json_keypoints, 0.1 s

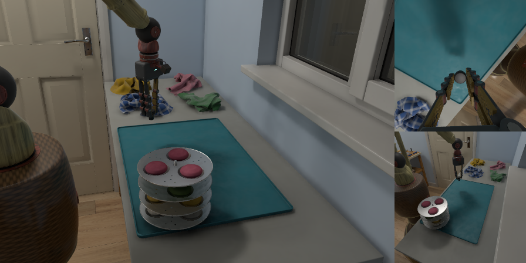R 509 127 148, 1 2 -100, -91 -41 -1, 30. Base. Camera 94 -964 617, 44 79 -43, 88 -48 3
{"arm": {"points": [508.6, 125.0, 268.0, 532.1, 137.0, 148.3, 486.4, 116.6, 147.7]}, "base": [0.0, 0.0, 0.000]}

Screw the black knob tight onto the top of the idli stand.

{"arm": {"points": [496.3, 74.7, 285.4, 517.1, 84.5, 165.4, 475.6, 66.0, 165.3]}, "base": [-0.2, 0.2, 0.000]}
